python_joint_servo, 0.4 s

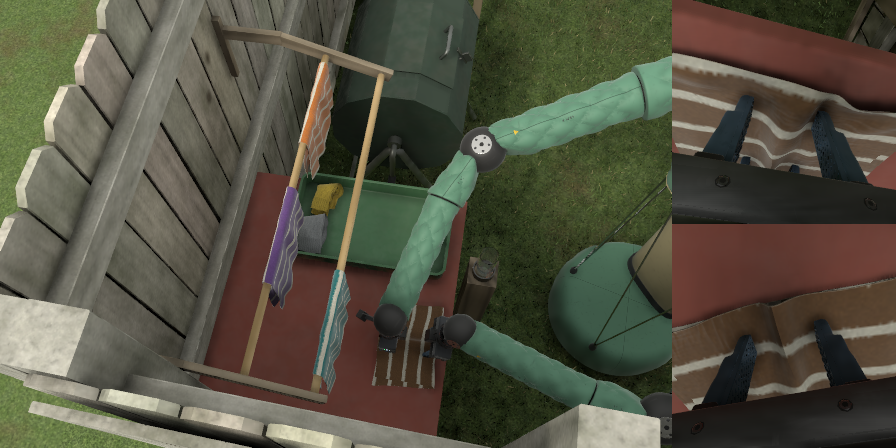R joints 76 17 -100 53 -93 70 74, 986 -110 14, 0 0 -100, -59 -81 0, 52. L joints 56 18 -71 78 50 -70 20, 894 -50 16, 28 -20 -94, 58 81 0, 52. Torso joints 845. Base. Camera 1178 288 1820, -10 -40 -91, -91 41 -8
right.servo_j([1.321, 0.301, -1.738, 0.930, -1.630, 1.228, 1.287])
right.gripper.move(0.052)
left.servo_j([0.970, 0.321, -1.240, 1.363, 0.869, -1.219, 0.351])
left.gripper.move(0.052)
torso.move(0.845)
base.move(0.000, 0.000, 0.000)

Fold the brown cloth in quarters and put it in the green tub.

right.servo_j([1.317, 0.276, -1.735, 0.890, -1.625, 1.230, 1.269])
right.gripper.move(0.069)
left.servo_j([0.970, 0.327, -1.235, 1.350, 0.877, -1.212, 0.332])
left.gripper.move(0.068)
